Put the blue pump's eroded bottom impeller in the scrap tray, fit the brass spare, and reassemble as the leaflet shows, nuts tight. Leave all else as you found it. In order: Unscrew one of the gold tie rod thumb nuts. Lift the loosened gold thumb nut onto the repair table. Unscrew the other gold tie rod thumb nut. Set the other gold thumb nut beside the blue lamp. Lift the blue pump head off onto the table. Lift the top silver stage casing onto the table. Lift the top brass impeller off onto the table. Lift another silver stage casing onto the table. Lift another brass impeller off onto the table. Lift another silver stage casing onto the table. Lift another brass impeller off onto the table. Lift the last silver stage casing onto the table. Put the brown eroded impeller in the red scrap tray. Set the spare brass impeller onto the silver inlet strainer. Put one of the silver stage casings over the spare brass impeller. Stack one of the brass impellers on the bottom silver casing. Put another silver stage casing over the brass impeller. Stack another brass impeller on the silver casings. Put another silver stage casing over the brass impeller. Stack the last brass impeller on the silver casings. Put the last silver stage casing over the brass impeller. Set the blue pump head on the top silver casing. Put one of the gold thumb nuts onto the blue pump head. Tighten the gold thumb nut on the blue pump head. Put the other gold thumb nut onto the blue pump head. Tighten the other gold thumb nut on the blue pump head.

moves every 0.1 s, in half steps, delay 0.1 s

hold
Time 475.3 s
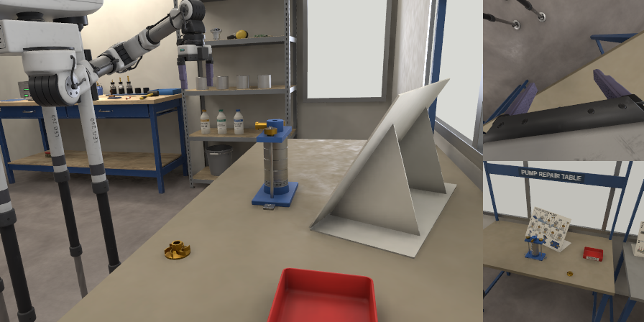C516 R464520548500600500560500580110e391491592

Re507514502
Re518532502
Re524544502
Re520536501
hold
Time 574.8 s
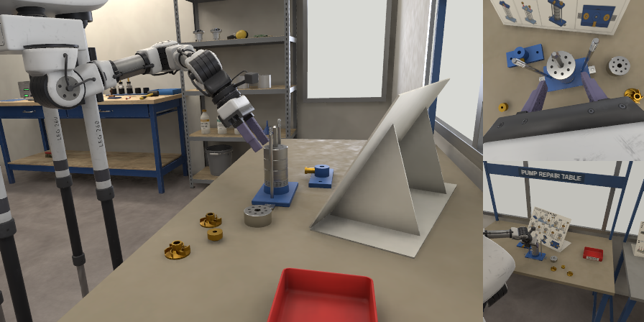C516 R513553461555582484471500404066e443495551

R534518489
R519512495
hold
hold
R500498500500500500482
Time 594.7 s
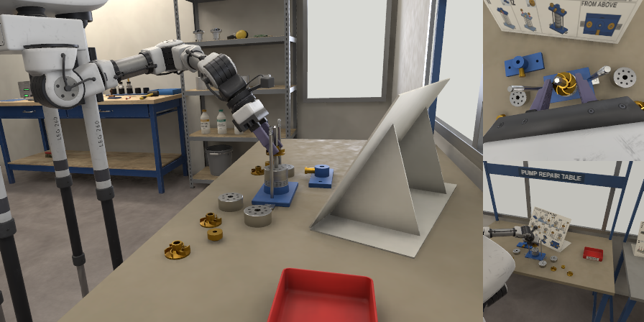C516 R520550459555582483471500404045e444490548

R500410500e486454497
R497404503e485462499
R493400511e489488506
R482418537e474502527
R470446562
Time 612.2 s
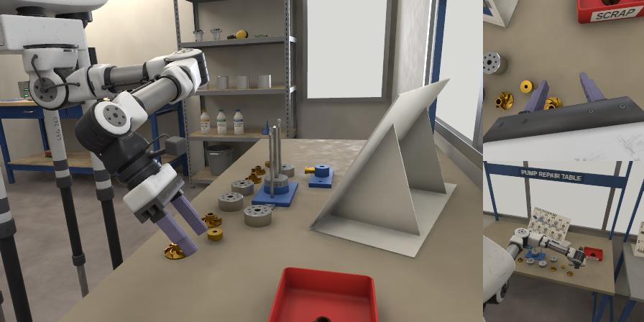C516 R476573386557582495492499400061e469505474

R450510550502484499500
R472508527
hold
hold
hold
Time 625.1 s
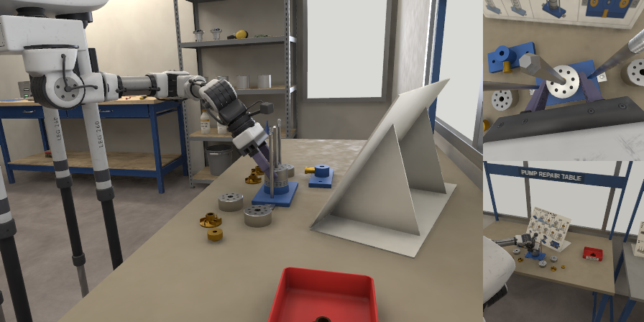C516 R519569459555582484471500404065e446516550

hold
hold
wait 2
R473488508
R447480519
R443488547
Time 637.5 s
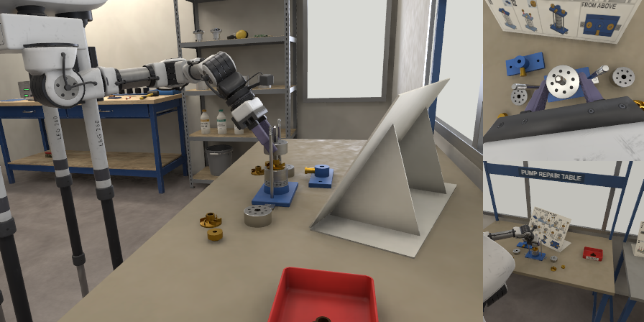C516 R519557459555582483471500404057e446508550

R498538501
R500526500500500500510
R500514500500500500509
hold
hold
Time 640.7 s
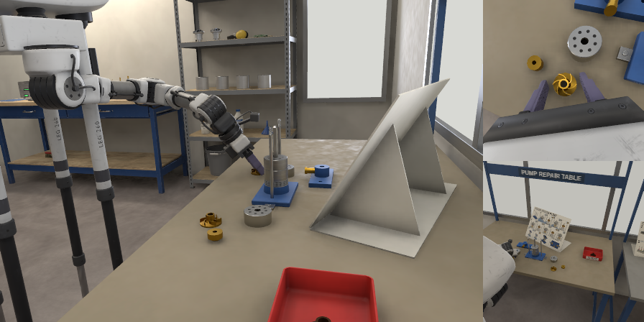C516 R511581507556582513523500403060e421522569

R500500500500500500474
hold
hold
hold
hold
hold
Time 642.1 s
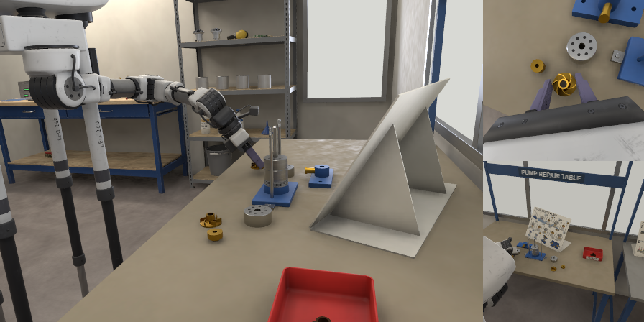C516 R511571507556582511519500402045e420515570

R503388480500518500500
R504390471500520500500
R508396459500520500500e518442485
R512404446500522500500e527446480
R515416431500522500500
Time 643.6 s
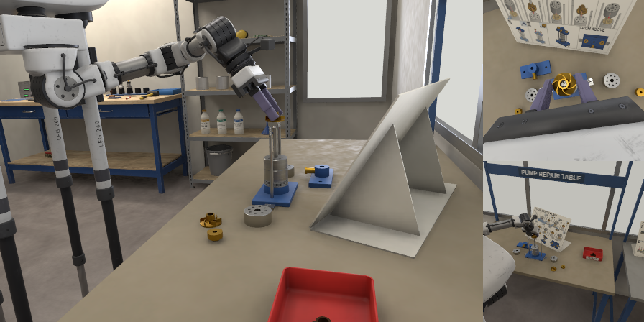C516 R520535459555582484472500404045e446495548

hold
hold
hold
R500512500
R500524500
R500530500
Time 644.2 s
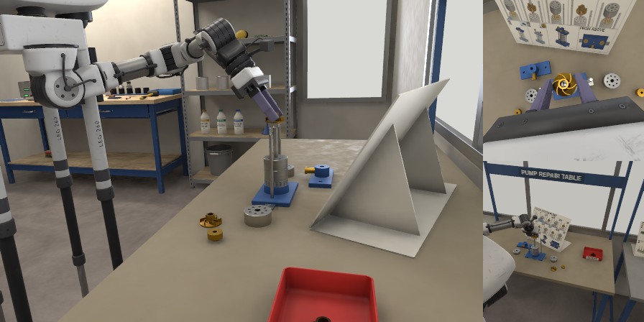C516 R520536459555582484471500404045e446497548

R500532500
R500548500
R500562500
R498562501
R498548501e501522502
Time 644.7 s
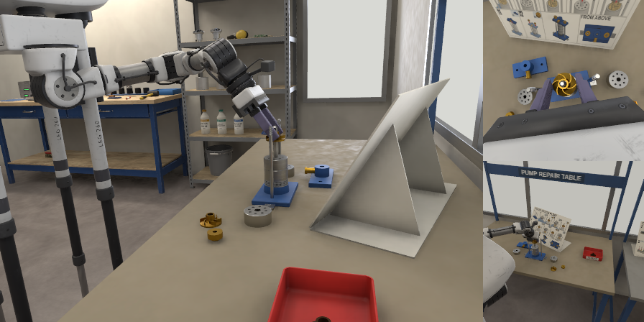C516 R520549459555582484471500404045e447505549

R500534500e502512499
R500526500500500500511e499510503
hold
R500504500
R500502500
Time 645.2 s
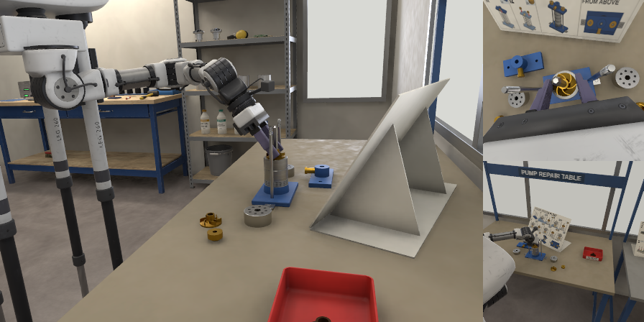C516 R520557459555582484471500404054e447507549

hold
hold
hold
R471488509
R444478523500500500516
R445488552
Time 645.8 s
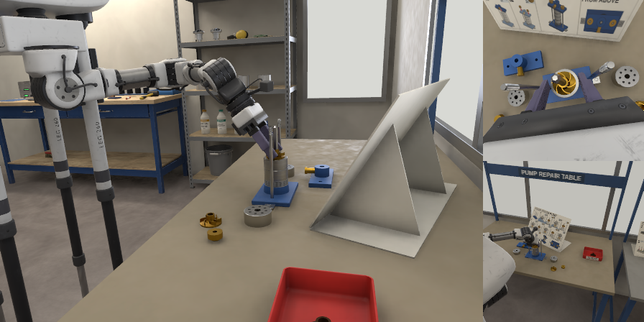C516 R516555460555582484471500404056e443506553

R460508583
R482524601
R500534604e420518555
R514542601e434518539
R528546594
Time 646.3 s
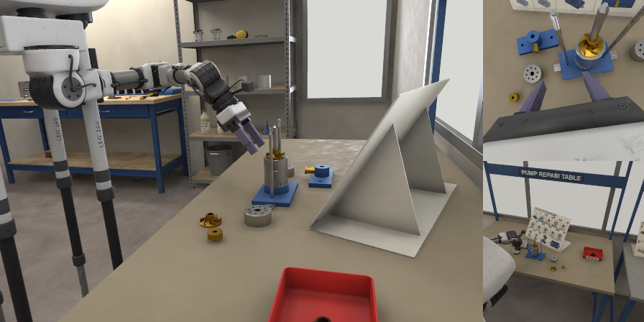C516 R510560484555582484471500404072e423510568

R553550574
R573548552
R574540526
R560528506
R533514498
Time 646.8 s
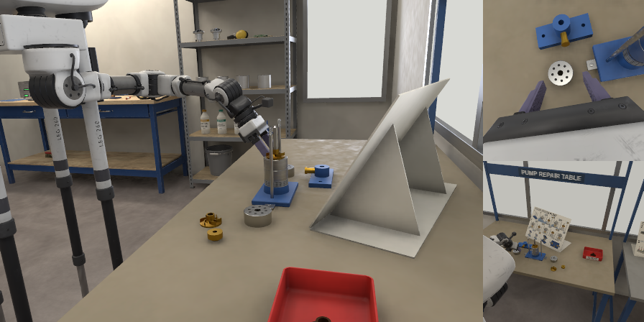C516 R526572499555582483471500404072e426517567

R512502498
hold
hold
R501516497
R499530498
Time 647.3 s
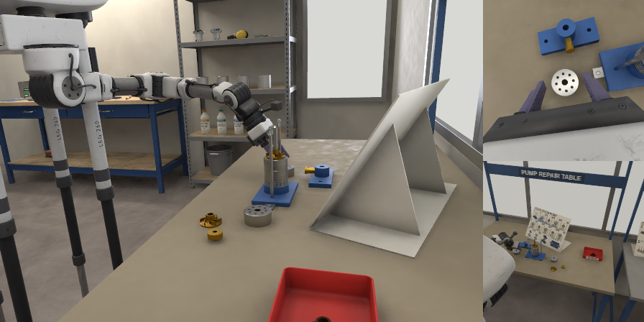C516 R529573498555582484471500404072e427518566

R500536500
R501534502
R500520500
hold
hold
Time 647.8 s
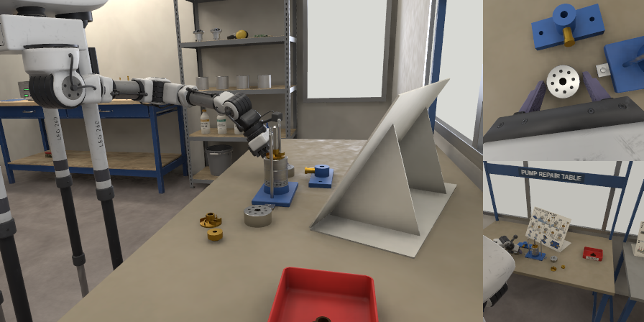C516 R529581498555582484471500404072e427522565

R500500500500500500476
hold
hold
hold
hold
hold
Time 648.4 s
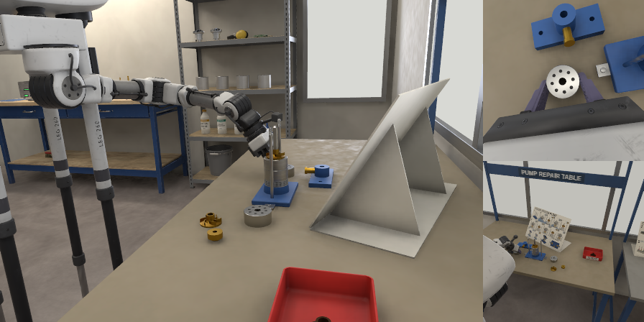C516 R529581498555582484471500404057e427522565

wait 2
R500468500
R499436498
R499408496e500442504
R498396494
R497390491
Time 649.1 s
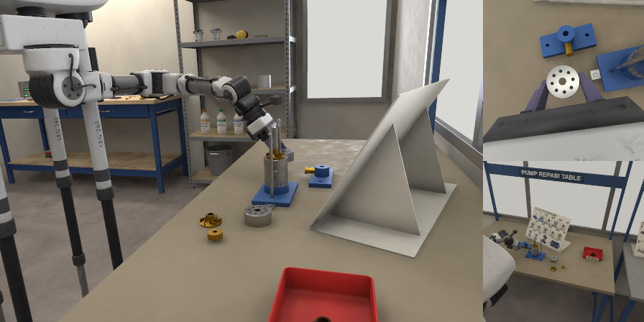C516 R529563497555582484471500404057e427511566

R496392484
R496394478e505442492
R493396469e510440486
R490404455e518446479
R485418437e526450471
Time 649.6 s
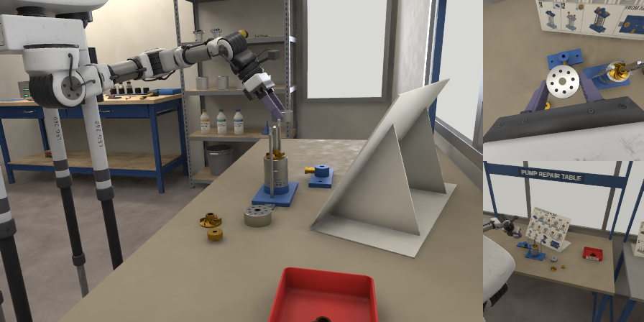C516 R527534490555582484472500404057e429496562

R483446419e532458467
R479476403e540468459
R477500398e545480456
R477516402e545488456
R481530426498502501500e536500465
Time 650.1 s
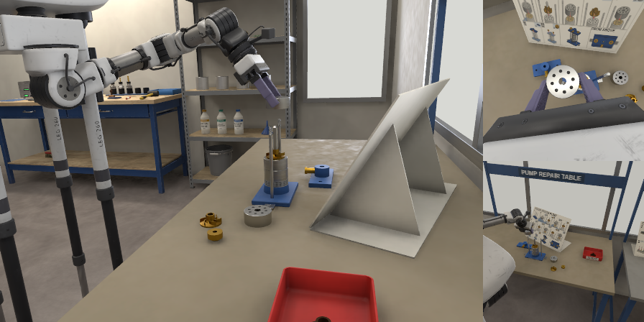C516 R521529465555582484472501404057e440488551

R490538457
R495526481
hold
R500498500
hold
hold
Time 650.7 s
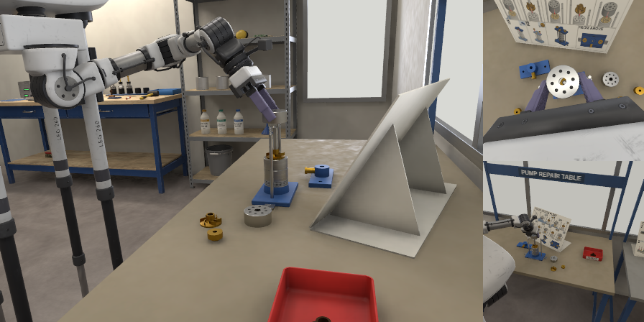C516 R519534459555582483471500404057e444489549

hold
R500518500
R500538500
R500542500
R498536501
R498534501e501508502
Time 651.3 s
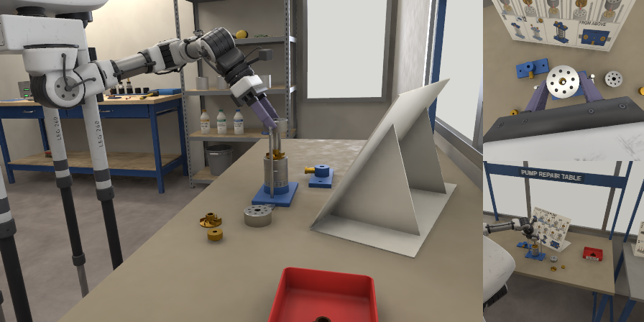C516 R519542459555582483471500404057e445494549

R498538501e504512499
R500544500500498500500e504518500
R500550500
R500542500
R500528500500500500510
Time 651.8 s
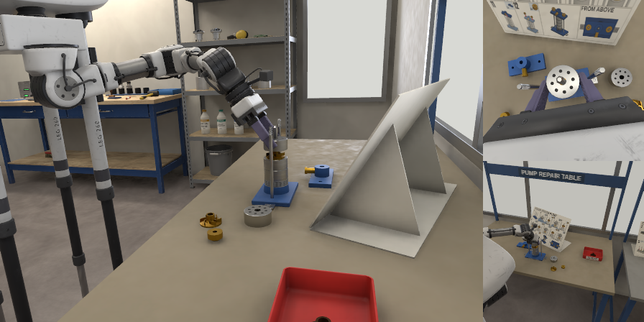C516 R519554459555582484472500404057e446499549

R498514501500500500509
hold
hold
hold
hold
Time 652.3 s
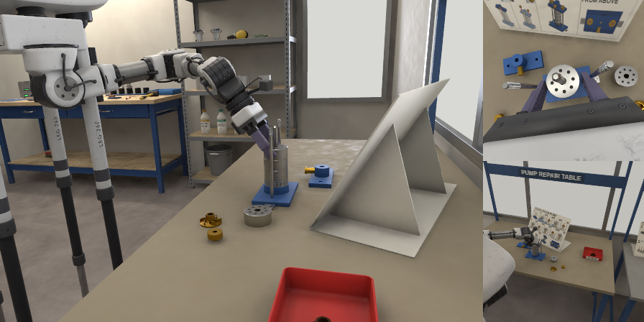C516 R519556459555582484472500404066e446500549

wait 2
R473488508
R442480511500500500494
R425490487
R422514456
R432534431
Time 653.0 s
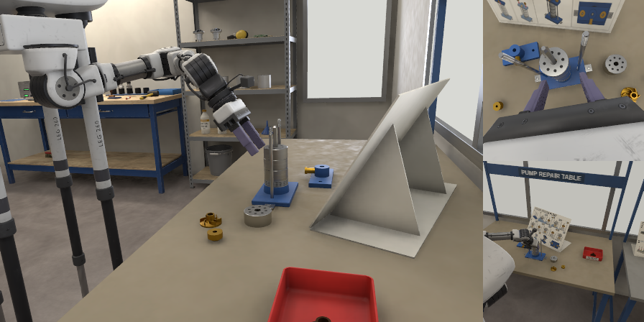C516 R504555456555582483472500404060e443498552

R442544419
R447546415
R447548415
R449548414e556522415
R450546416
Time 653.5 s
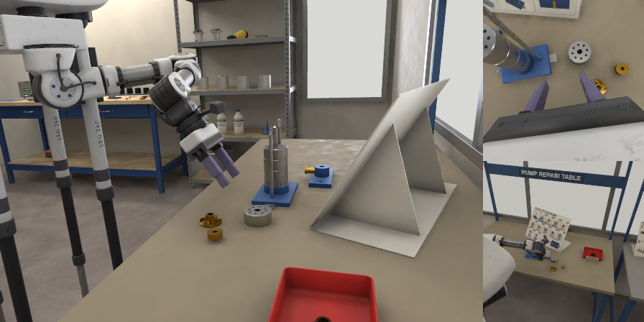C516 R489568434555582484472500404060e458505533

R457538431
R468528448
R483516472
hold
R500500500
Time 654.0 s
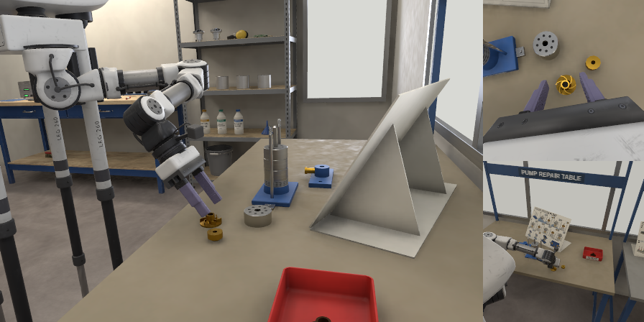C516 R482574422555582484472500404060e465509520

hold
R500502500
R500514500
R500526500
R500530500
R500528500
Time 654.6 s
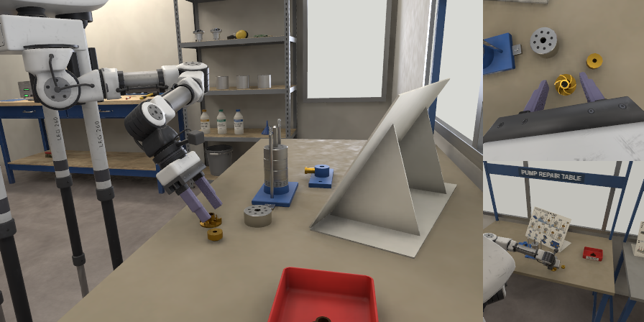C516 R482579422555582484472500404060e465512519

R500518500
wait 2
R500498500500500500474
hold
R500500500
hold
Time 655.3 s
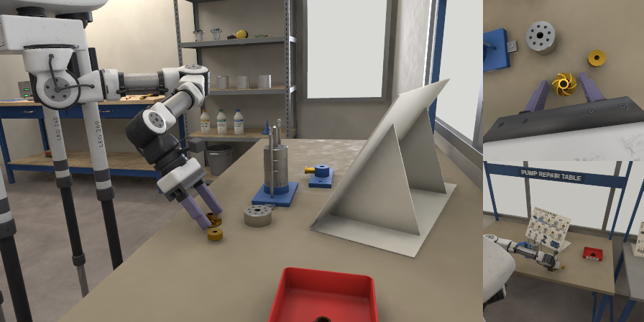C516 R482581422555582484472500404060e465513519

hold
hold
hold
hold
R500470500
R501440502
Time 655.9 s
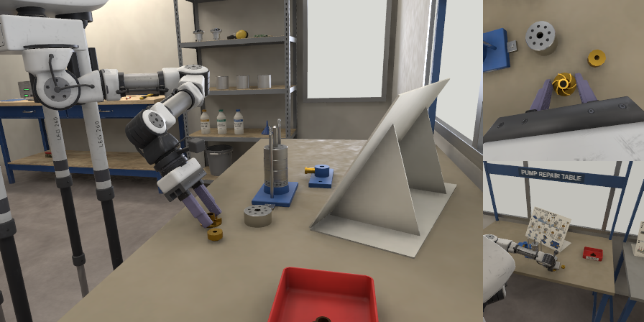C516 R482578422555582484472500404045e465512519

R502416506
R507402506
R512398510
R517400517
R527402526
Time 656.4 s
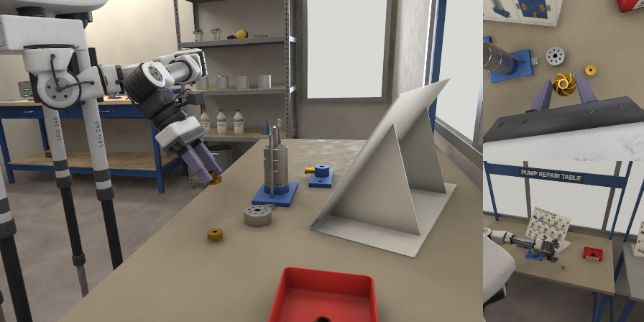C516 R484553425555582484472500404045e462499525

R533408532e473454538
R543418542
R550426550
R560440559
R567456565
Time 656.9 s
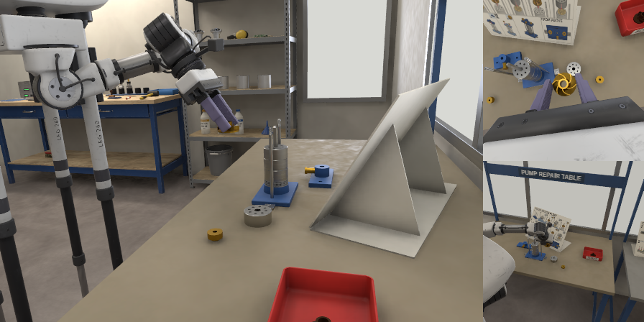C516 R497531437555582484472500404045e454491536

R570472568e470504545
R573484571e472508540
R573500571e477520536
R567516567e481526530
R548532548e487524522
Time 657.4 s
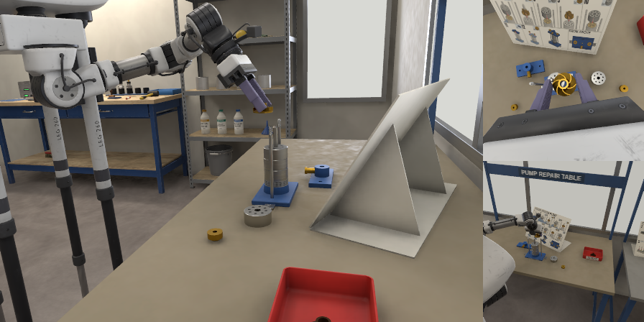C516 R517529455555582484472500404045e447495547

R527538526
R510526509
hold
R500500500
hold
R500502500
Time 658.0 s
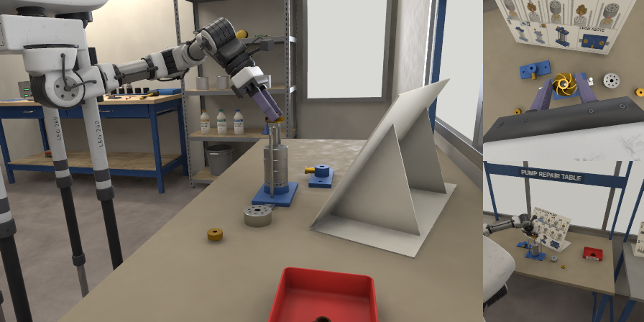C516 R520535459555582484472500404045e446499548

R500512500
R499524498
R497532499500502500500
R498536501
R500542500
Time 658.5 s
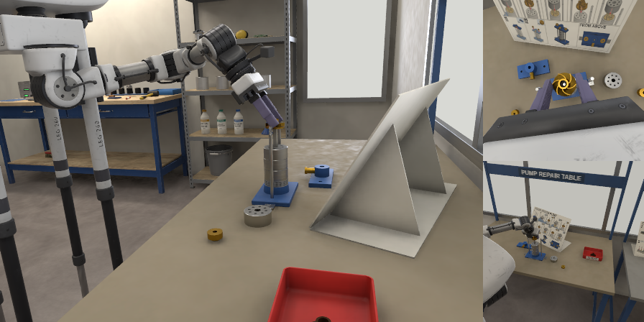C516 R520540459555582483471500404045e447502549

R500546500
R500540500
R500528500500500500511
R500514500
hold
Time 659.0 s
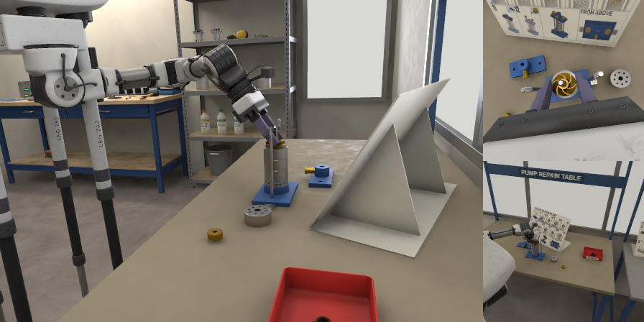C516 R520550459555582483471500404045e447507549

hold
hold
hold
hold
hold
R471488509
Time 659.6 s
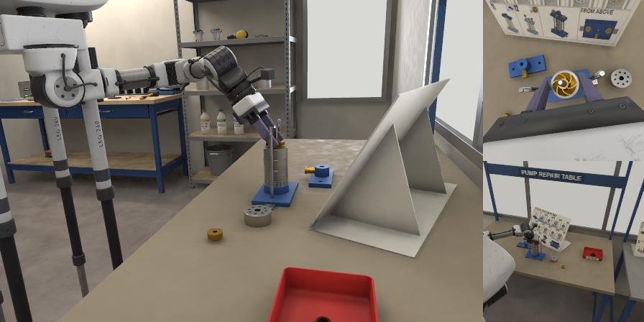C516 R520550459555582483471500404056e447507549

R441474513500500500516e473478525
R435458503e476470522
R439458484e491472505
R447494454e516484481
R451532426
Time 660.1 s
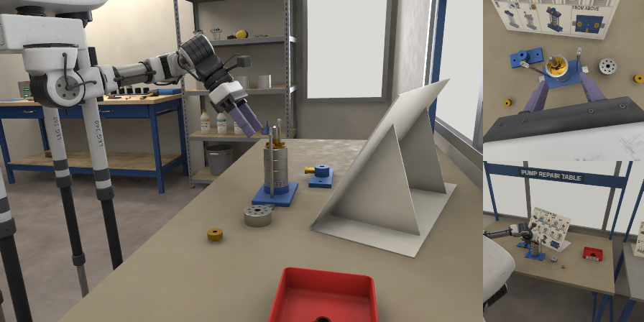C516 R504543456555582483471500404072e444502552

R454552415
R458558415
R471564415
R488570417
R517572425
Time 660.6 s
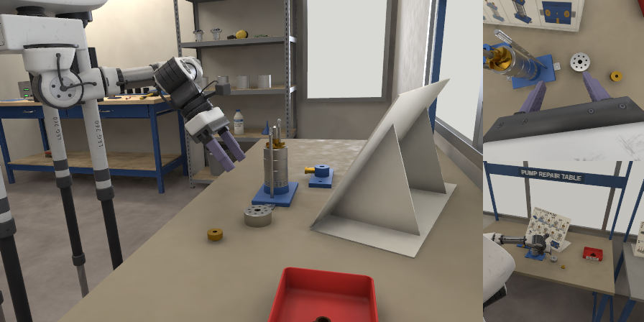C516 R495560433555582483471500404072e458508533

R540568436
R548554452
R545538471
R529518487
hold
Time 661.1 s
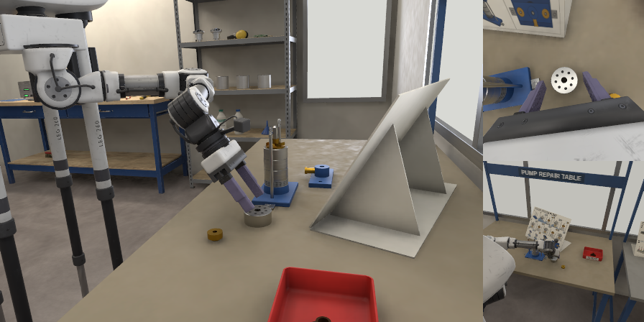C516 R505573421555582483471500404072e464516521

hold
R500500500
R500504500
R500516500
R500530500500498500500
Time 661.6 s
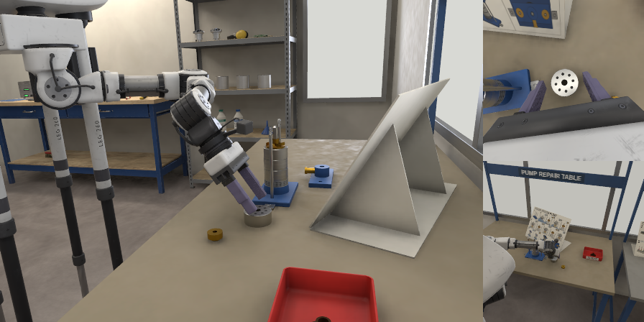C516 R506574422555582483471500404072e464517521

R500534500
R500532500
R500520500
hold
hold
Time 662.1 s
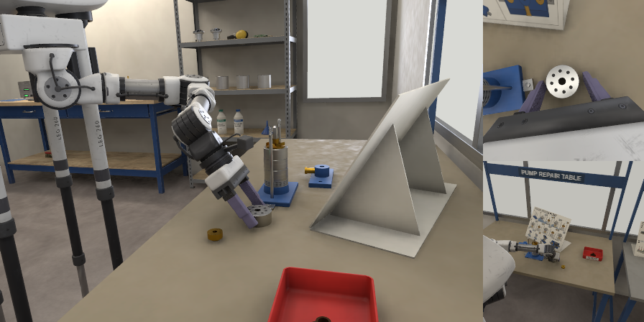C516 R505581421555582484471500404072e464520521

R500500500500500500476
hold
hold
hold
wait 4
R501468502e502474499
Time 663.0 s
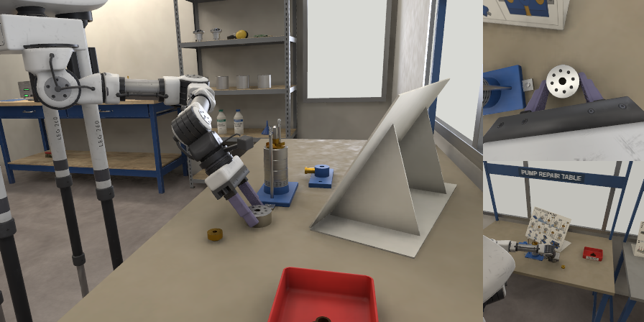C516 R505581421555582484471500404057e464520521

R501434502
R499408503
R500398504
R503392509
R505392513
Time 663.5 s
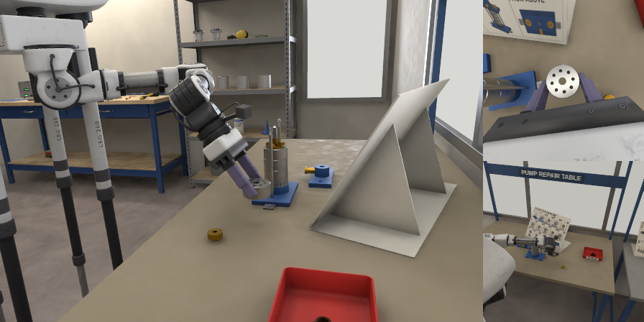C516 R506560422555582484471500404057e463507523

R508394521
R511396530e483446523
R514406544e476452534
R520418559e472468545
R528446577e466488557
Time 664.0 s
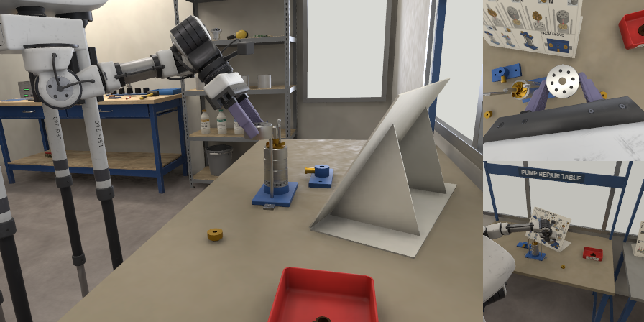C516 R509532431555582484472500404057e458495531

R535474594e460504566
R535498600e456520572
R533516594e458528565
R526532569e468526546
R516538543
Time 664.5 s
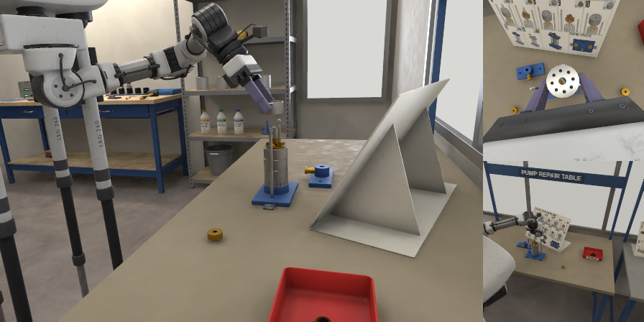C516 R518530455555582484472500404057e448499547

R507526519
hold
hold
hold
R498520501
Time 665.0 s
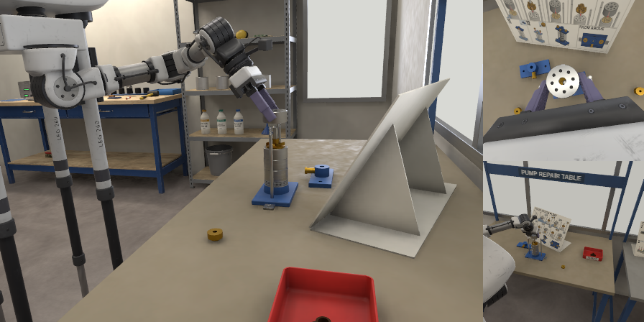C516 R519534459555582484472500404057e447501549

R498540501
R500542500
R500534500
R498532501
R498532501
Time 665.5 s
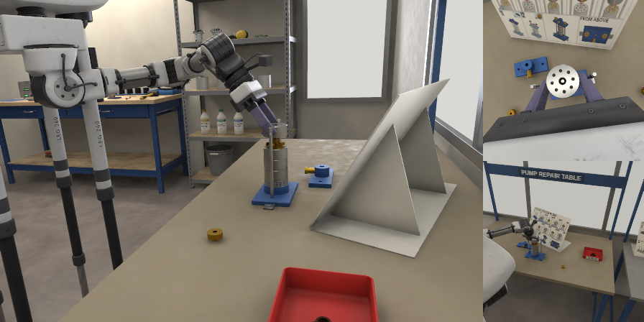C516 R519545459555582484472500404057e447507549

R500528500
R500526500500500500510
R500514500499500498509
hold
hold
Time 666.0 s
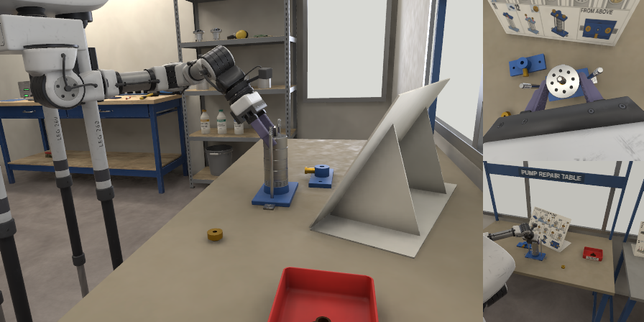C516 R519550459555582483472500404062e446510550

hold
hold
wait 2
R469488509e487486511
R443478523500500500490e467480531
R446486556
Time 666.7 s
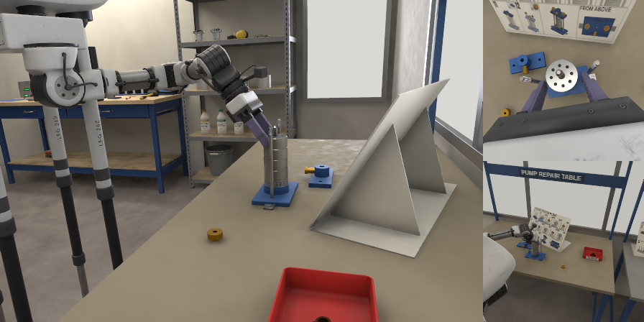C516 R513547461556581483472500404066e443508554

R464506586
R485518604501500502500
R503528607
R523536602
R541542589
